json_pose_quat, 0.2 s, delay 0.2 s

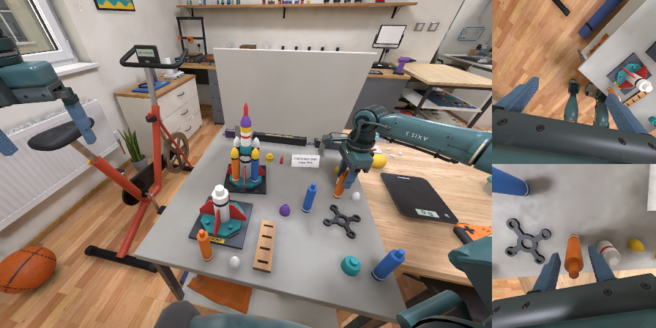R 444 -466 83, 0 0 -100, 93 -37 0, 46. L 487 218 324, 0 0 -100, 0 -100 0, 110. Base. Camera 112 -26 495, 75 -24 -62, -30 -95 0
{"right": {"position": [0.444, -0.466, 0.083], "rotation": [0.002, 0.828, 0.561, -0.001], "gripper": 0.046}, "left": {"position": [0.487, 0.218, 0.324], "rotation": [0.000, 1.000, 0.000, 0.000], "gripper": 0.110}, "base": [0.000, 0.000, 0.000]}

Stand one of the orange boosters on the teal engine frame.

{"right": {"position": [0.444, -0.465, 0.082], "rotation": [0.003, 0.828, 0.561, 0.000], "gripper": 0.006}, "left": {"position": [0.486, 0.218, 0.324]}}
